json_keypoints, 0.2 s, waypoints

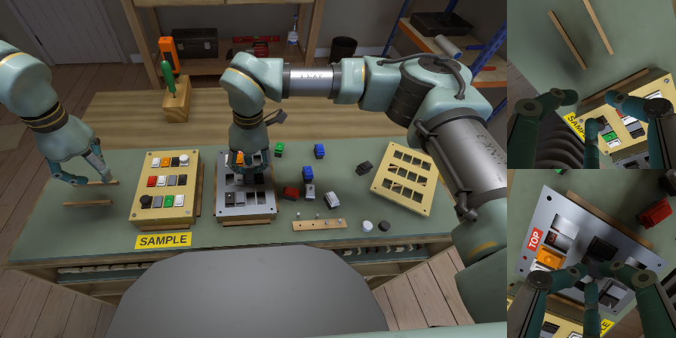R 478 -18 105, 0 0 -100, -100 -1 0, 18, tips 0 -14 147, 16 9 147, -17 9 147. L 446 325 148, 0 0 -100, 100 -1 0, 37, tips 0 27 146, 23 -14 147, -23 -14 147. Base. Head -4 52. Camera 101 -3 581, 61 -4 -79, -7 -100 0
{"right": {"points": [478.0, -18.0, 225.0, 497.4, -18.2, 105.1, 459.3, -18.6, 105.0], "thumb": [0.0, -14.1, 146.5], "index": [15.6, 8.8, 146.9], "middle": [-16.6, 9.3, 147.1]}, "left": {"points": [445.7, 325.6, 268.0, 474.6, 324.8, 148.0, 417.2, 325.3, 147.9], "thumb": [0.0, 26.5, 146.2], "index": [23.2, -13.6, 146.6], "middle": [-23.0, -13.5, 146.5]}, "base": [0.0, 0.0, 0.000], "head": [-0.067, 0.909]}

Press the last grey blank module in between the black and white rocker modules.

{"right": {"points": [474.9, -17.9, 224.2, 488.9, -18.1, 104.2, 460.8, -18.4, 104.2], "thumb": [0.0, -9.2, 146.5], "index": [10.6, 5.8, 146.9], "middle": [-11.6, 6.3, 147.1]}, "left": {"points": [445.4, 325.1, 268.1, 474.2, 324.6, 148.2, 417.2, 325.1, 148.1], "thumb": [0.0, 26.3, 146.4], "index": [22.5, -13.1, 146.5], "middle": [-22.9, -13.2, 146.4]}, "base": [-0.1, 0.1, 0.000]}
